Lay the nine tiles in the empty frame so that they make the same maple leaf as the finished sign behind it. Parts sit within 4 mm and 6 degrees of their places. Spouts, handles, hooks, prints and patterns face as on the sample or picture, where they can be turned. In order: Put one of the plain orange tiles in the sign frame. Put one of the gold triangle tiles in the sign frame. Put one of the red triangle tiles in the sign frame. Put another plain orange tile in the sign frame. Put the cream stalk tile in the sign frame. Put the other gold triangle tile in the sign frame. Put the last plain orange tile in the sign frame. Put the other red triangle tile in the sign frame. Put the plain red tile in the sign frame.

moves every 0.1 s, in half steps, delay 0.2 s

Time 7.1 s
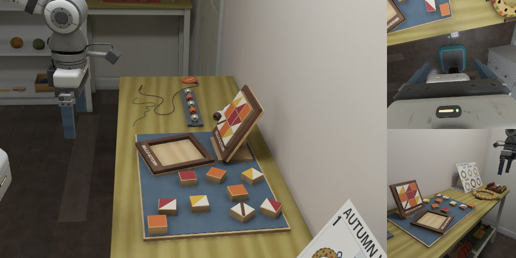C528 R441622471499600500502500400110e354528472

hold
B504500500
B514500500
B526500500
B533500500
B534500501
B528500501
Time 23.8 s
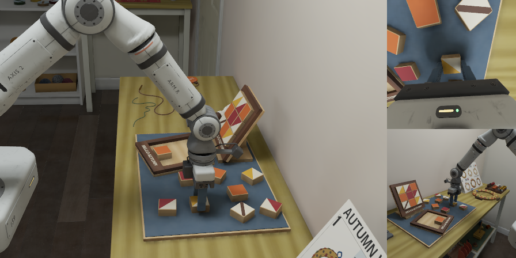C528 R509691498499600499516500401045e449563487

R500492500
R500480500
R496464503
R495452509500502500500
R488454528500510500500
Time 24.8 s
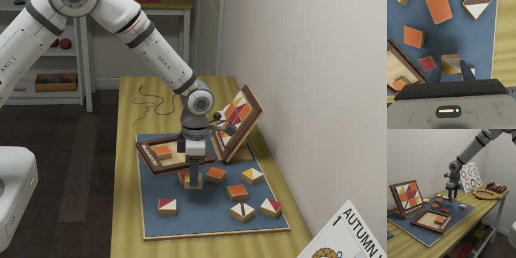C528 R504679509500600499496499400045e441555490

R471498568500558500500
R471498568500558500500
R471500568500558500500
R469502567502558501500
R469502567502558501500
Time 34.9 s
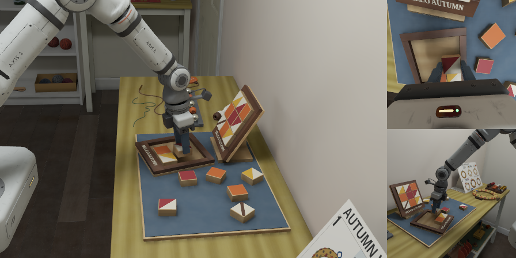C528 R497682552512599505539500408045e435559512

R500510500
R500510500
R501510498
R499510497
R496510498
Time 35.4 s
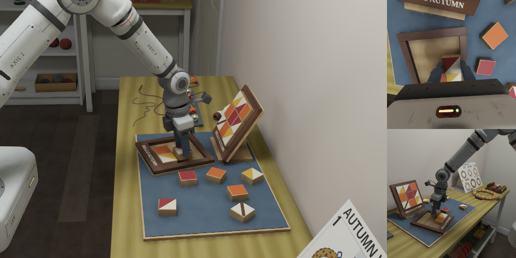C528 R497685552512599505539500408045e436560513

R496510498
R499510497
R499510497
R499510497
hold
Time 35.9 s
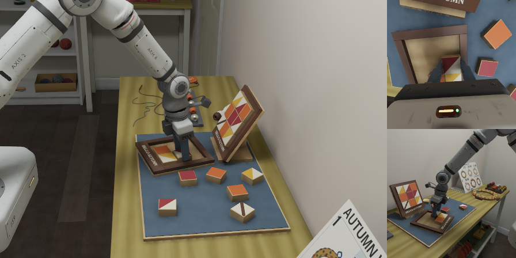C528 R497688551512599505539500408045e437561513

hold
hold
R500502500500500500510
hold
hold
R500500500
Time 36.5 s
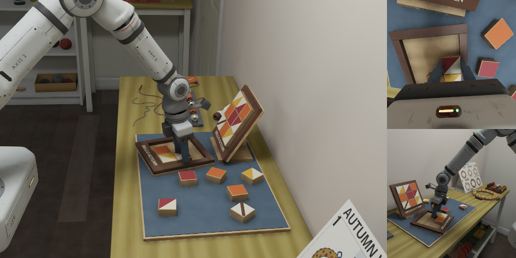C528 R497689551512599505539500408045e437562513

R500492500
R500482500
R507470490500500500505
R521458477
R539460460499502502500
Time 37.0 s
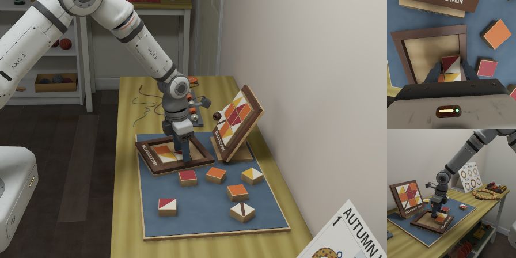C528 R497688551512599505539500408055e437561513

R555472443498506504500
R563486431497506505500
R567494429496506507500
R565498428498508508500
R564500430498508508500
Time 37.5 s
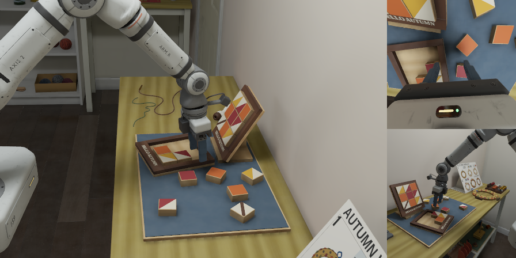C528 R510680537509599503536500407060e440560505

R566500430496508507500
R566504430496508507500
R562508433496508507500
R553514442497508505500
R537518459498506504500
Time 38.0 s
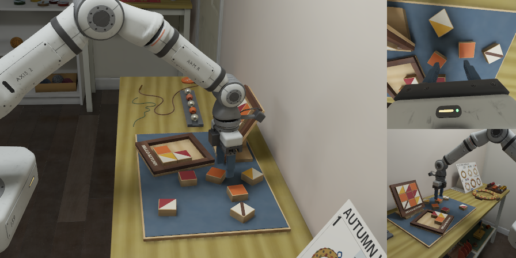C528 R528680519502600501529500404060e451569497

R518520478
R507516490
hold
hold
hold
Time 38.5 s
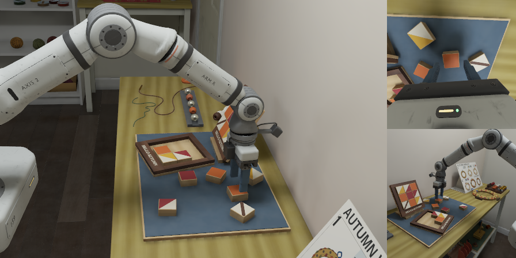C528 R535684511499600500526500403060e458577493

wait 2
R500508500
R500518500
R500526500
R499526502
R499522502
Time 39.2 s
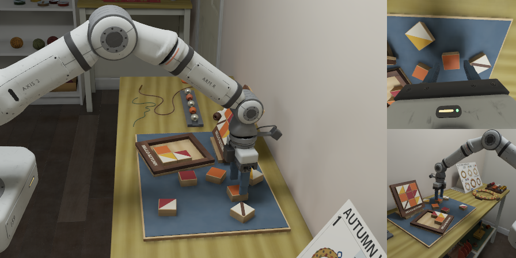C528 R535687511499600499526500403060e459578493

R500516500
hold
hold
R500498500500500500477
hold
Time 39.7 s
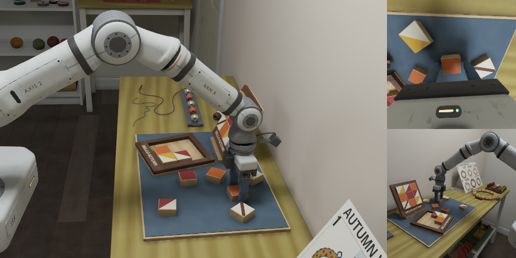C528 R535692511499600499526500403060e460581493

hold
hold
hold
hold
hold
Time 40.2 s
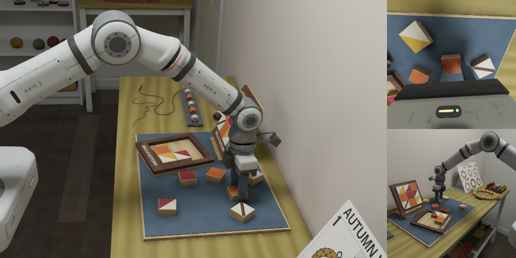C528 R535691511499600499526500403045e460581493

R497490501
R497476501
R494456508500500500490
R487444520
R473450547500498500500
R459466569500496500500
R451482581499494502500
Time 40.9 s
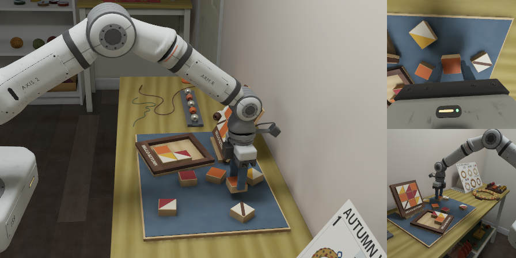C528 R534683513500600499526500403045e457576494

R450492582499492502500
R450498582500492500500
R449500584502492501500
R449500584502492501500
R450504582500490500500
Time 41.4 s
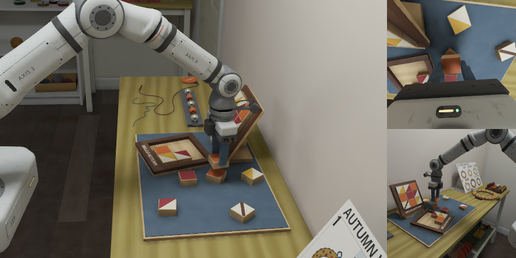C528 R523679531499600499531499405045e449569504

R455508573500492500500
R463512562500494500500
R478516538502496501500
R488518519
hold
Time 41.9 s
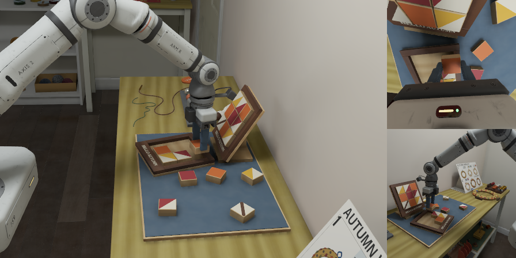C528 R509680553500600499538499408045e443569514

R499502502
hold
hold
R500502500
R502506501
R503510499
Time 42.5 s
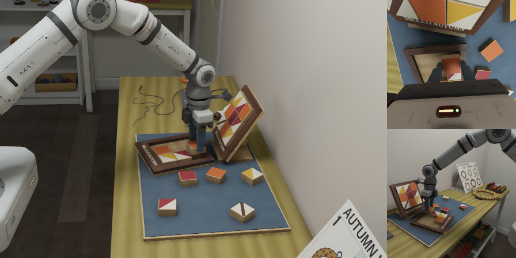C528 R507683556499600499539500408045e443570516

R501510498
R499510497
R500510500
R500510500
R501510498
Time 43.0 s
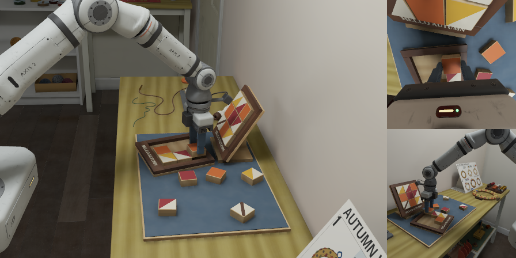C528 R508685556499600499539500408045e444571516

R499510497
R501510498
R501510498
R501510498
hold
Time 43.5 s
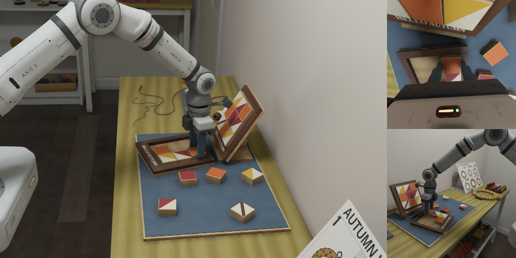C528 R508688555499600499539500408045e445573517

hold
hold
R500502500500500500510
hold
hold
hold
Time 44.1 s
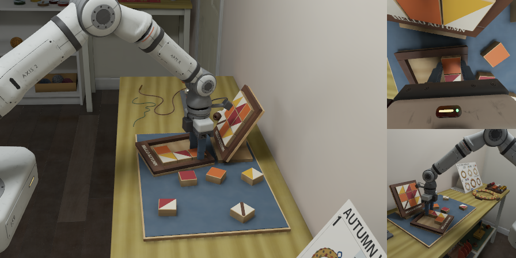C528 R508689555499600499539500408046e446573517

R498492499
R498480499
R506468488500500500505
R515456467500498500500
R525458443500494500500
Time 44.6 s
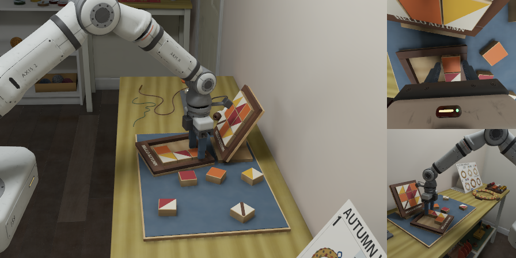C528 R508688555499600499539500408055e445573516

R533472420500490500500
R539486408500486500500
R539496403500484500500
R539498403500482500500
R539498403498482499500
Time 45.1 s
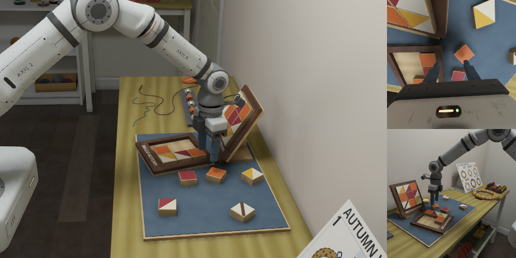C528 R516680537499600500547500412060e447568507

R541500404498482499500
R541500404500482500500
R541502404500482500500
R539502403498482499500
R537508411498484499500
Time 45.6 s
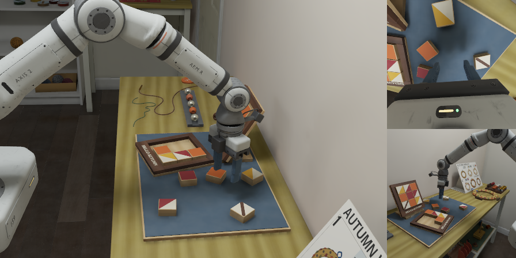C528 R527680511499600500561501421060e452569493

R532514422500486500500
R523520442500490500500
R514520469498494499500
R506516489498496499500
hold
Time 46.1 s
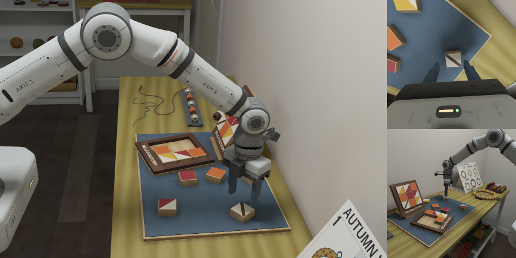C528 R536683491499600500570501429060e458574482

hold
hold
hold
hold
R498508499
R498518499
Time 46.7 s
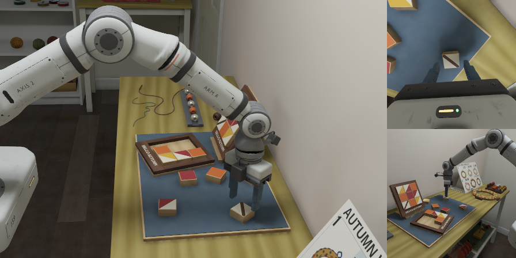C528 R536685491499600499571500430060e459575482

R500526500
R499526502
R499522502
R500514500500500500477
hold
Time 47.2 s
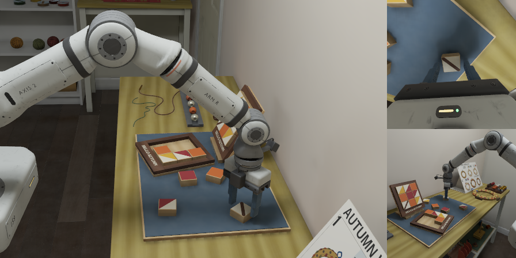C528 R536690491499600499571500430060e460578482

R500502500
hold
hold
hold
R500498500
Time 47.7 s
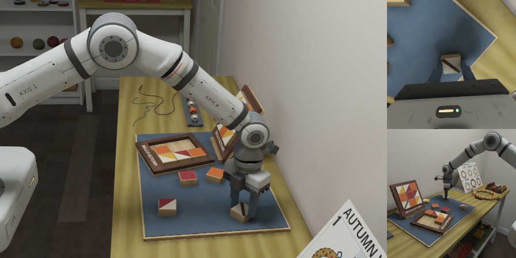C528 R536691491499600499571500430045e461579482

R500488500
R497474501
R489454512
R479440527500496500500
R461448554500488500500
R445468575500478500500
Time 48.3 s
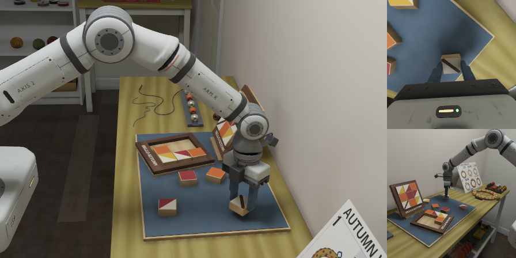C528 R535685492499600499572500430045e459576483

R436486588500468500500
R435496590502462501500
R435500590502460501500
R433500589500458500500
R433498589500458500500
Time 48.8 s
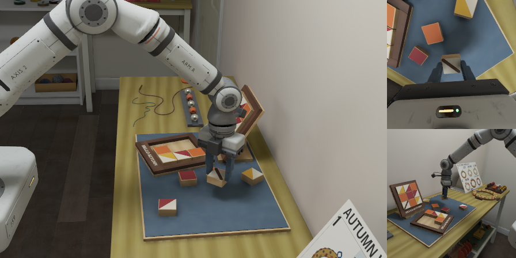C528 R519679513499600499587500451045e449564492

R436498588500458500500
R436500588501458503500
R433500589501458503500
R433498589500458500500
R433500589500458500500
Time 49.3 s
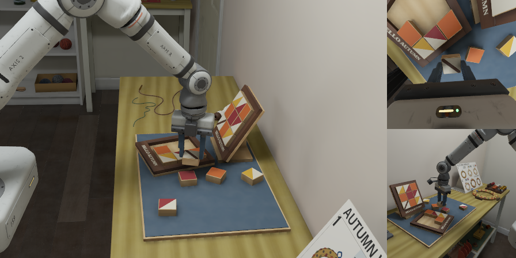C528 R503679534499600499599500484045e440559504

R435500590502458501500
R437502587502458501500
R443506579500462500500
R451512567500470500500
R469516542502480501500
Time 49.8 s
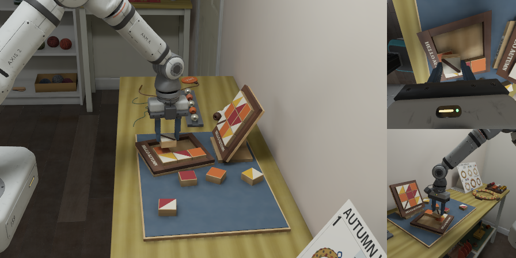C528 R484679560500600499596501527045e431558516

R485518519502490501500
R495512506
hold
R500498500500500500500
hold
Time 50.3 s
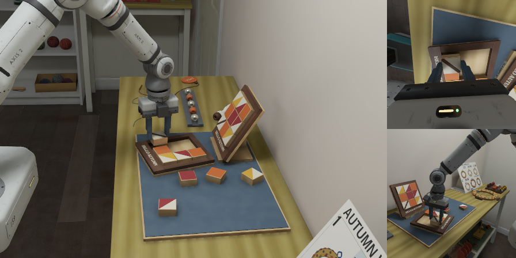C528 R478683568499600499592501539045e428560522

R500500500
R500504500
R500508500
R500510500
R498510499
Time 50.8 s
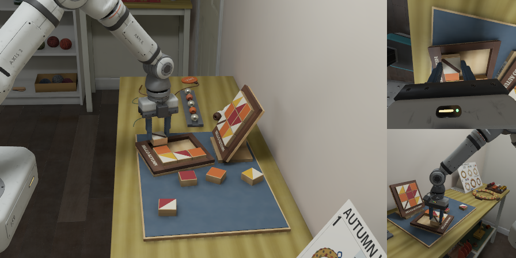C528 R478683568499600499592501539045e429560522

R498512499
R498512499
R500510500
R498510499
R498510499
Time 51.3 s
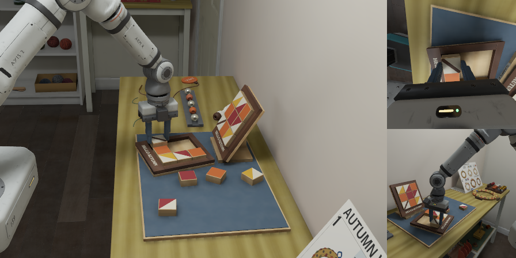C528 R478686568499600499592501539045e430562523

R498510499
R498508499
R498508499
R498506499
hold
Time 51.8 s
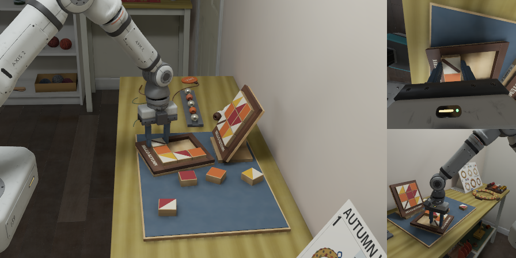C528 R478689567499600499592501539045e430563524

hold
R500502500500500500510
hold
hold
hold
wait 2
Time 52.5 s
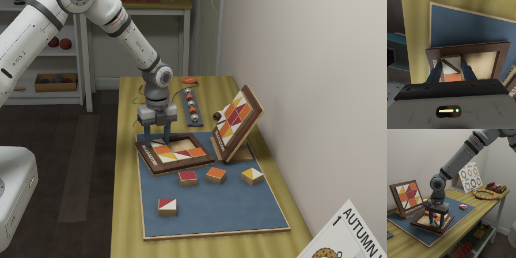C528 R477690567499600499592501539053e431563524

R500492500
R500482500
R511468492500502500505
R529458483500506500500
R553458471500516500500
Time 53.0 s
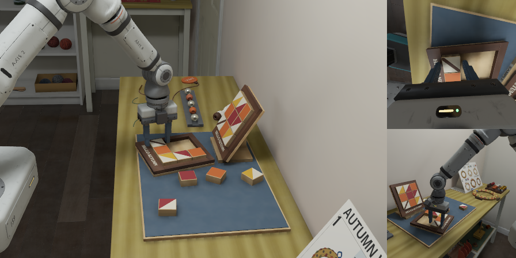C528 R478687567499600499592501539055e430562524

R572472461500528500500
R584486456500538500500
R588494453500544500500
R588498451500548500500
R588500451500550500500
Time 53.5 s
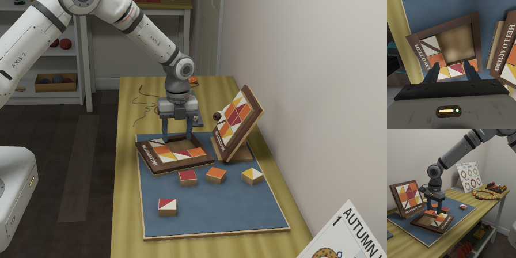C528 R495680558499600499599501517060e435562517

R589500454498550499500
R589500454498550499500
R588500453501548498500
R588500451501548498500
R588500453498550499500
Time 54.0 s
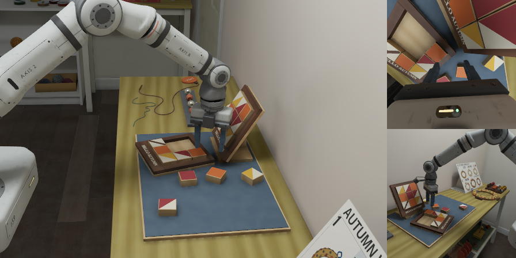C528 R519680546499600499596501471060e447571511

R588502453498550499500
R581508457500546500500
R572516461501540498500
R551520472501530498500
R528520485500518500500
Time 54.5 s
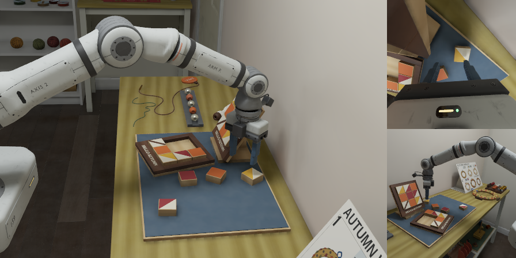C528 R540680535499600499576500435060e460587505

R510514494
R502508501
hold
hold
hold
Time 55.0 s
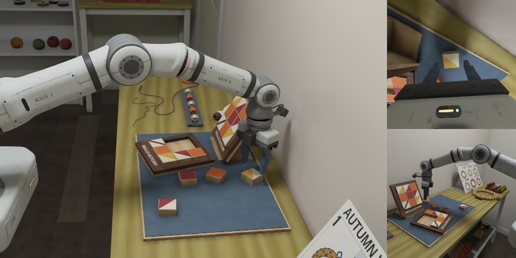C528 R547685531499600499565500424060e465596503

R500508500
R500516500
R500524500
R500526500
R500522500
R500516500500502500477
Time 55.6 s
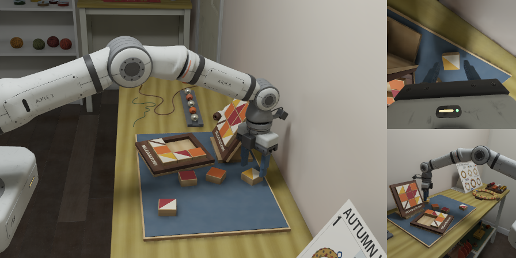C528 R547688532499600499566500424060e465598503

hold
R498502499
hold
hold
hold
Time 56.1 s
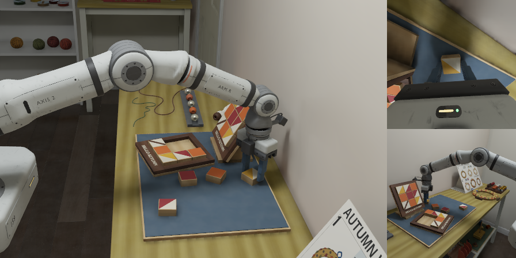C528 R547692532499600499565500424045e466600504

R500498500
R500488500
R497474501
R485454503501498498500
R469442508500494500500
R441448519500482500500
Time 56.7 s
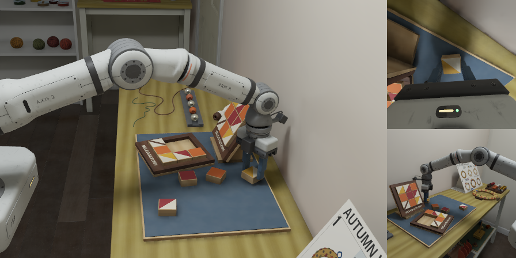C528 R547689531499600499565500424045e465598503

R415468528500470500500
R404484538500456500500
R405492548499446502500
R411498558499440502500
R417500565500438500500
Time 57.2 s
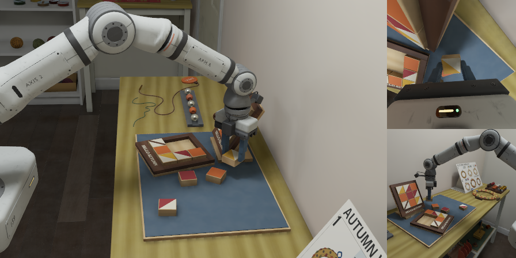C528 R530679537500600500580500440045e454577506

R424500573500438500500
R431500581500438500500
R442500589499438502500
R448502590499440502500
R460508585500446500500
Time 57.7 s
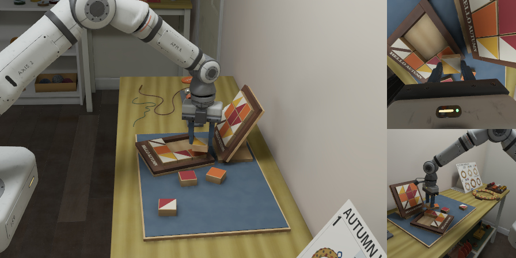C528 R510679553500600499599500487045e443568515

R471514573502454501500
R484516548502470501500
R492516523500484500500
R498510508
hold
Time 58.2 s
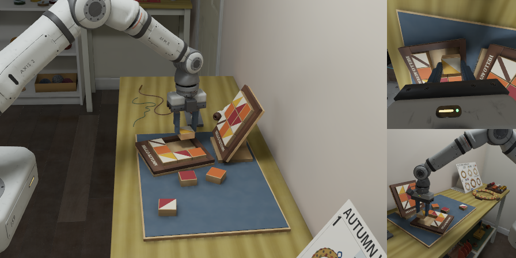C528 R499681575499600499593501537045e439572525

hold
hold
R498502499
R500506500
R500510500
R500510500
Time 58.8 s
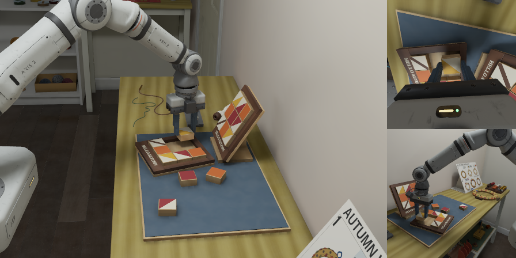C528 R498683576500600499592501539045e439573526

R500510500
R499510502
R501510503
R501508503
R502508501
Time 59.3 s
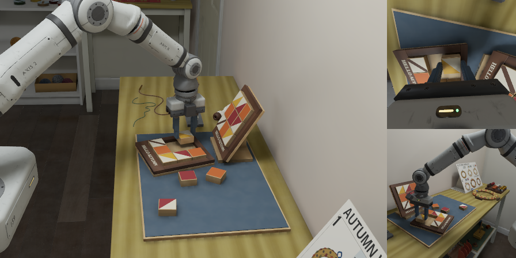C528 R498686576500600498592501539045e440575527

R501510503
R501510503
R501510503
R500508500
R500504500
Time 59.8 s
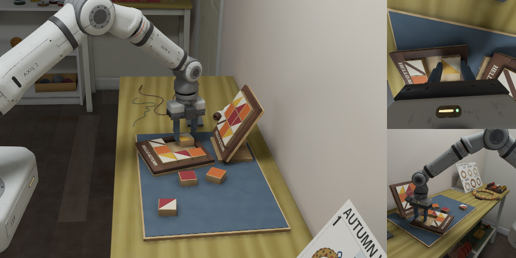C528 R499689577500600498592501539045e440577528

hold
hold
R500500500500500500510
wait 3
R500500500
hold
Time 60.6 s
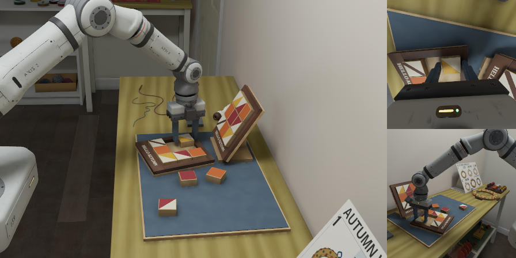C528 R499690577500600498592501539055e441578528

R500492500
R500480500
R505468487500502500505
R516458465500508500500
R529460441500520500500
R540470419500532500500
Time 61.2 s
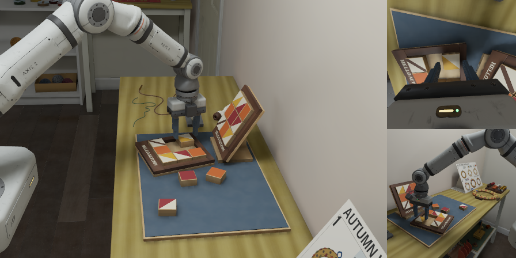C528 R500685575500600498592501538055e440575527

R545486406500544500500
R547494401500552500500
R547500401500556500500
R548502403500558500500
R544508408500554500500
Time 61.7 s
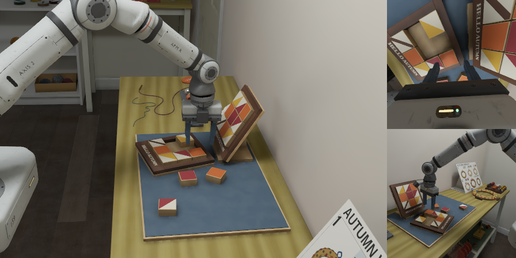C528 R511679552499600499600501502060e444569515

R538514418500548500500
R528518442498536499500
R516520470498520499500
R506518489500508500500
R500508496500504500500
